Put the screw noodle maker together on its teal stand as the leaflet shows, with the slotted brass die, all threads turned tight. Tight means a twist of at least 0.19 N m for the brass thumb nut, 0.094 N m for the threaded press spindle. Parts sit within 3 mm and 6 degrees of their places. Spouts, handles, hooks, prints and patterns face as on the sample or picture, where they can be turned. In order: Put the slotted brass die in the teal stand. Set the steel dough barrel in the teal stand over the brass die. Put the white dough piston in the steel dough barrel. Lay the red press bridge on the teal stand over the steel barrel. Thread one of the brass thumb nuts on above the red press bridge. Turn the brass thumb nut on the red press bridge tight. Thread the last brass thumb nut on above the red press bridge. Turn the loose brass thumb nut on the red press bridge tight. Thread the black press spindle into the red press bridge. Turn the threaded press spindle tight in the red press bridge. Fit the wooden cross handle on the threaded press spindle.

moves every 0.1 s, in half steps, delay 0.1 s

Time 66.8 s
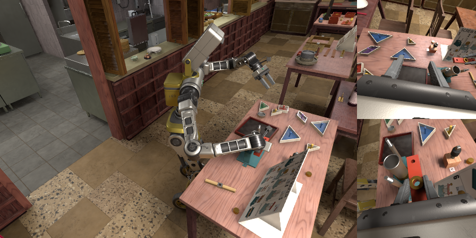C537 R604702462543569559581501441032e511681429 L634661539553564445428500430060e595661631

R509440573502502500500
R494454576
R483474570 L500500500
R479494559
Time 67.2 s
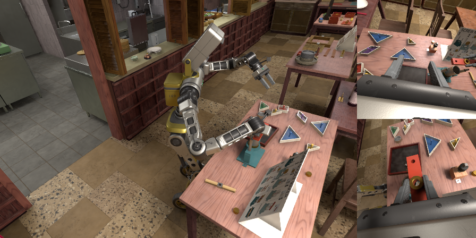C537 R604692478543568559580501440032e515681429 L634661539553564445428500430060e595661631

R484512535
R492522517
R497516505
hold
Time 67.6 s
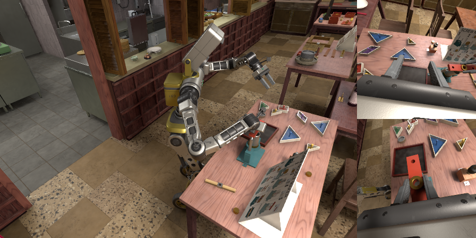C537 R601695483543568559580501440032e513681429 L634661539553564445428500430060e595661631

hold
hold
R500500500
R500504500
R500506500
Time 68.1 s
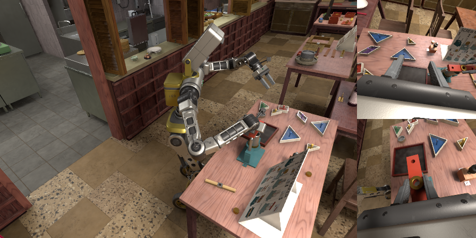C537 R601696483543568559580501440032e513682429 L634661539553564445428500430060e595661631

R500508498
R500510500
R500510500
R500510500
